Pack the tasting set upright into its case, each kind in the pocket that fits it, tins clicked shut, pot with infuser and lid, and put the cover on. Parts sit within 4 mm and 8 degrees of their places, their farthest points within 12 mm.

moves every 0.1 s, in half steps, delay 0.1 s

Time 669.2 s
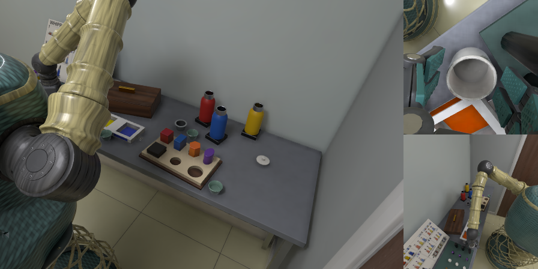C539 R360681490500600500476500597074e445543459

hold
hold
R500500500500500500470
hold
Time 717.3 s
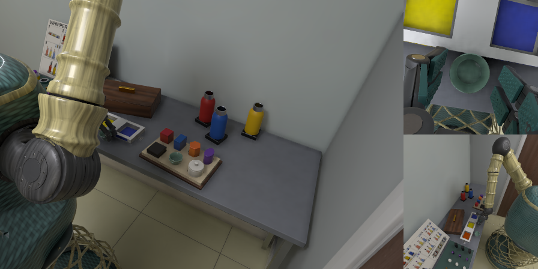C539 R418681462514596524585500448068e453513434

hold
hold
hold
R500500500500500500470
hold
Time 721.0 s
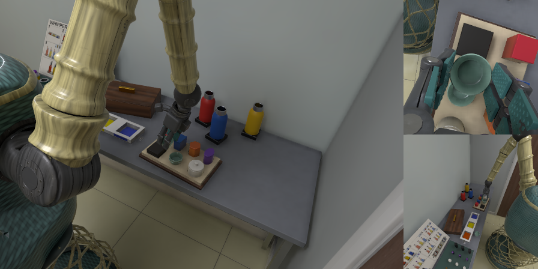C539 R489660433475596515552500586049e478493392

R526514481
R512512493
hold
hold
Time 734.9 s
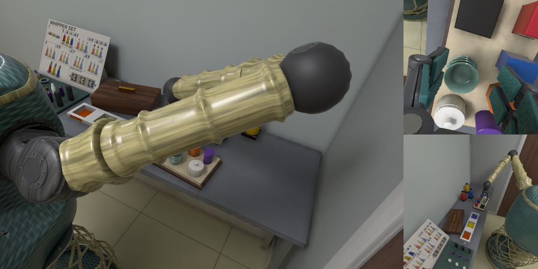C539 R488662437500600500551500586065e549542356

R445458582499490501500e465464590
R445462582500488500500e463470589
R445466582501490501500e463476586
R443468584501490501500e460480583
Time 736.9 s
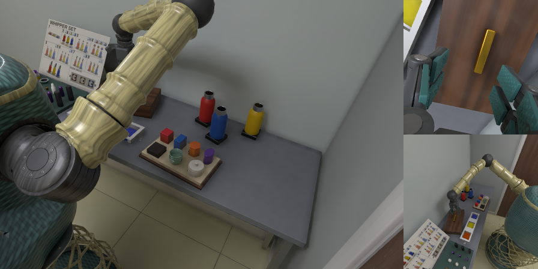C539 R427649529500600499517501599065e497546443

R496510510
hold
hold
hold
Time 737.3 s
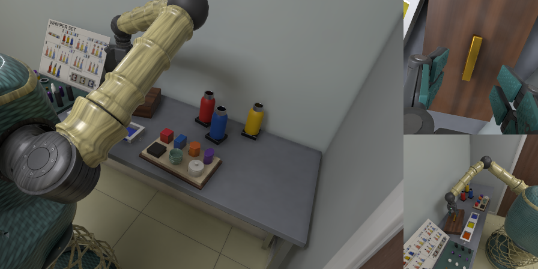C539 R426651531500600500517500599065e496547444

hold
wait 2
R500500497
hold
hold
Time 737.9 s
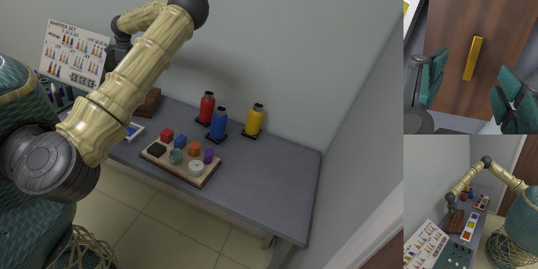C539 R426651531500600500517500599065e496547444

hold
R499510501500498500473
R494524503
R494544503
R497558503
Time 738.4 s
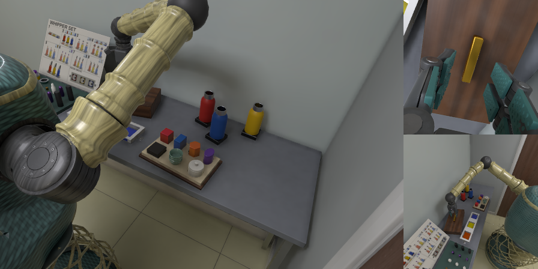C539 R425655531500600500516500599038e495549446

R499554501e499528516
R499540501e500522511
R499530499e500516508
R499520499
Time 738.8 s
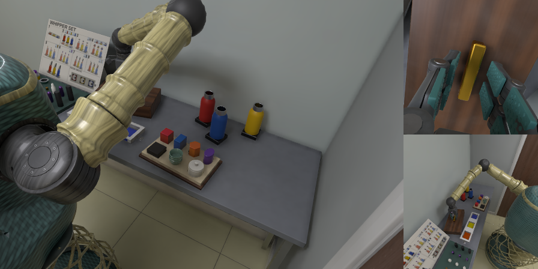C539 R425666532500600500516500599038e495554449

R500510500
hold
hold
hold
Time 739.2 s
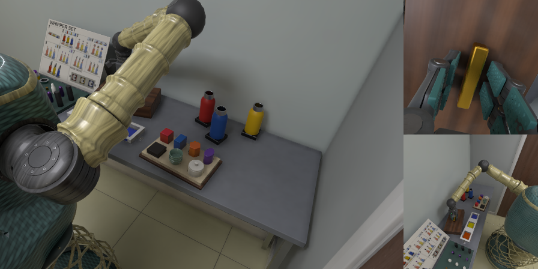C539 R425668531500600500516500599038e495555449

hold
R499500499500500500469
hold
hold
hold
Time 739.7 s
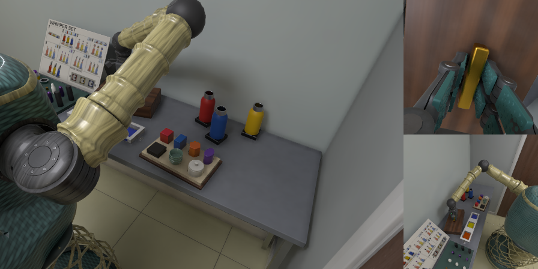C539 R425668531500600500516500599016e495555449

hold
hold
R500492500
R500480500
R504456496
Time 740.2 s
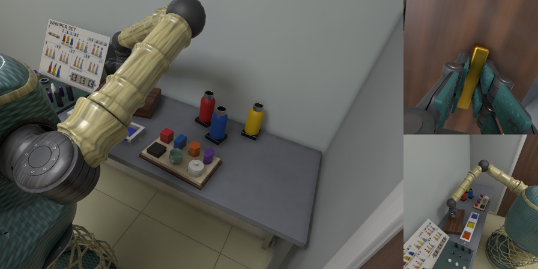C539 R425667531500600500516500599016e495554449

R511434486e515466473
R523420470e528456458
R537418452500502500500e542448441
R549426436500504500500e552448430
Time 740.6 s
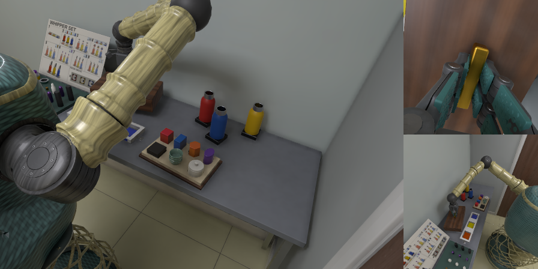C539 R430651525500600500517500599016e501544439

R557442425500508500500e556454423
R561454420500510500500e558460417
R564464417499510501500
R567470414497510500500
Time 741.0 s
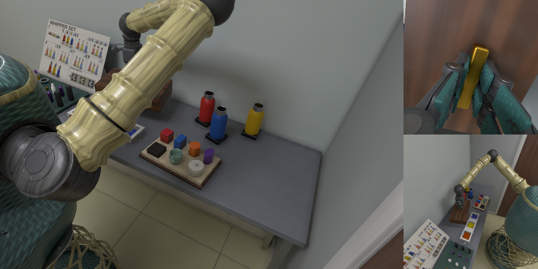C539 R443641508500600501523499597016e514535421

R568476413497512500500e555476412
R567482414499512499500e558484409
R567488414500512500500
R568492413500512500500
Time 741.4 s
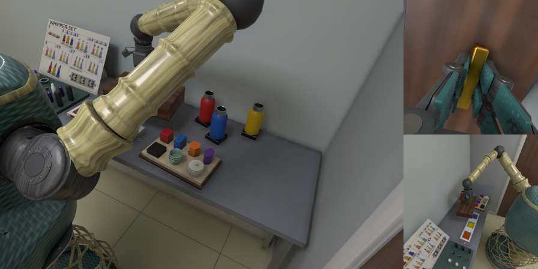C539 R459637489500600501532499595016e526530401

R568494413497512500500e552500404
R568500413497512500500e552508404
R568506413499512499500e548512399
R569512411499512499500
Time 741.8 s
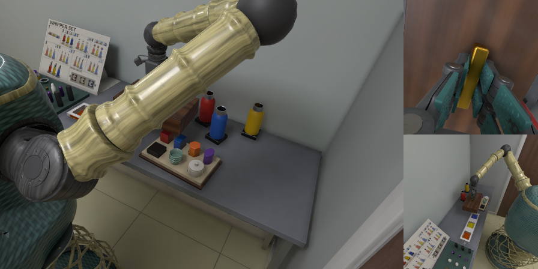C539 R474637470500600501540499591016e537531379

R568514413499512501500
R567516414500512500500e542530394
R568522413499512499500e542540394
R564524417499508499500e535544398
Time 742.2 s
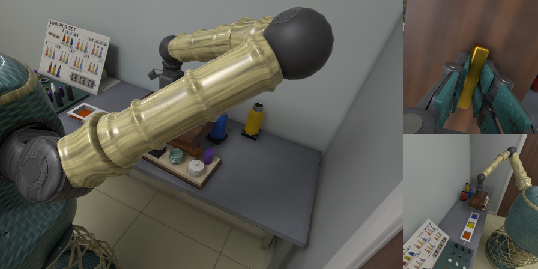C539 R489641451500600501548499588016e547538355

R557524427499506499500e530546407
R544524445
R526522467
R511514486
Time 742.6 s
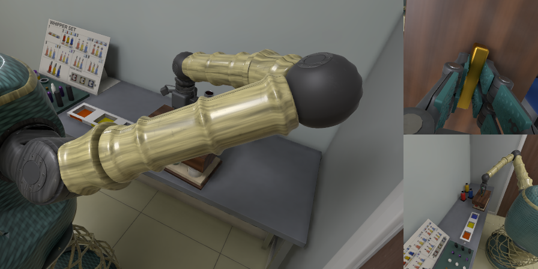C539 R498647439500600501550499586016e552547339

R503504494
hold
hold
R499498501
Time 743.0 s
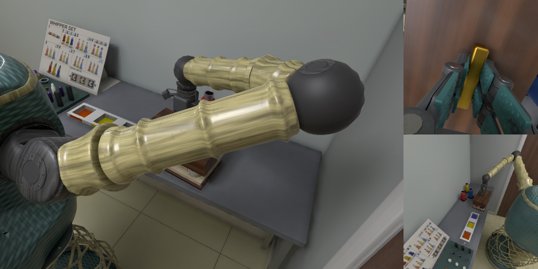C539 R499648438500600500550500586016e552548338

hold
hold
R496496502
hold
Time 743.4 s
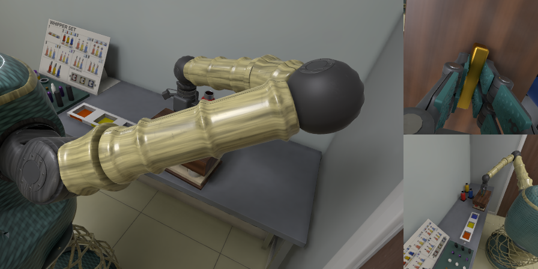C539 R499648438500600500551500586016e552547339

hold
hold
R500506500
R500520500
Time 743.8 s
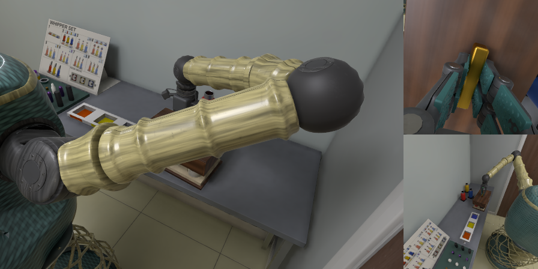C539 R499648438500600500550500586016e552547339

R499536499
R499544499
R500540500e510518512
R500532500
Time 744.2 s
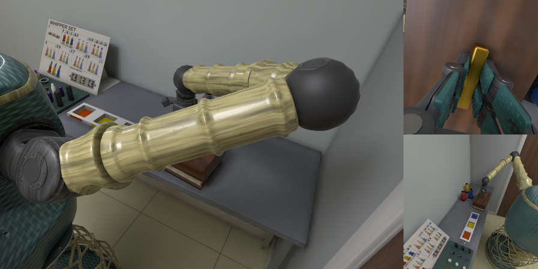C539 R499658438500600500550500586016e553550343

R499524499
R497516500
R497514500
R497512500500500500500
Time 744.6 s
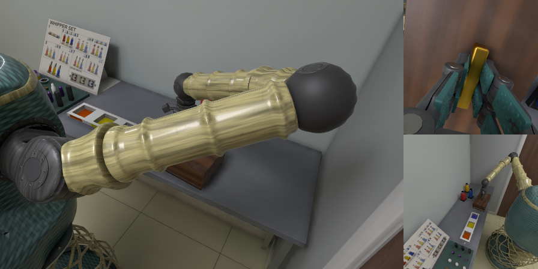C539 R499663438500600500551500586016e554551345

R499504501
R500498500
hold
hold
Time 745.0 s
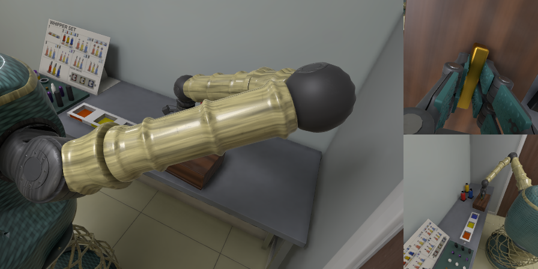C539 R499664438500600500551500586016e554552345

hold
hold
hold
R499496499
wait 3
R497500500500500500534
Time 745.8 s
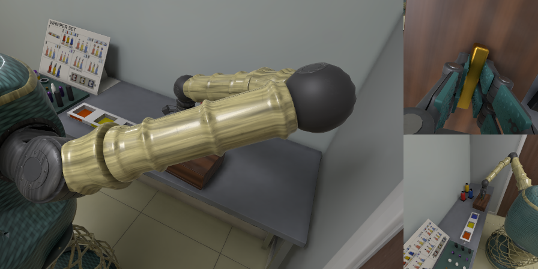C539 R499664438500600500551500586016e554552345

hold
hold
R500498500
hold
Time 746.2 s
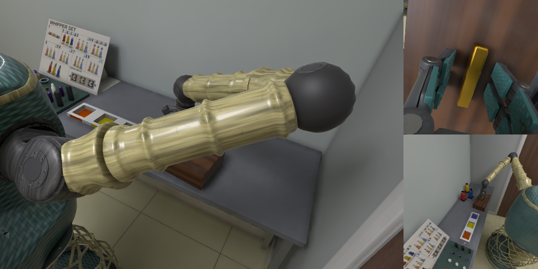C539 R499664438500600500551500586050e554552345

hold
R500494500
R500486500
R497472500
R497454500e494490480
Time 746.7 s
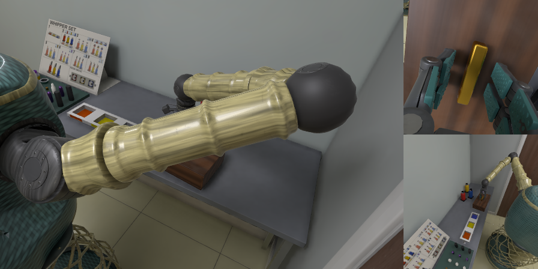C539 R499661438500600500551500586050e554551344

R499438499e493488472
R500424500e489482468
R500422500e488480472
R500432500e489482476
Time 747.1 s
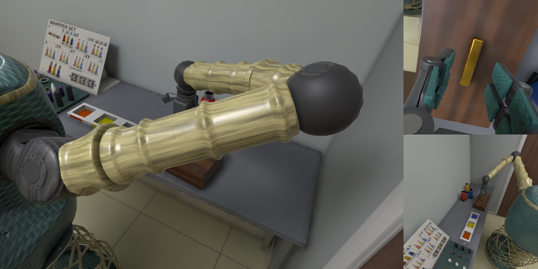C539 R499647438500600501551500586050e552547337

R499448501e491486483
R499464501
R500480500
hold
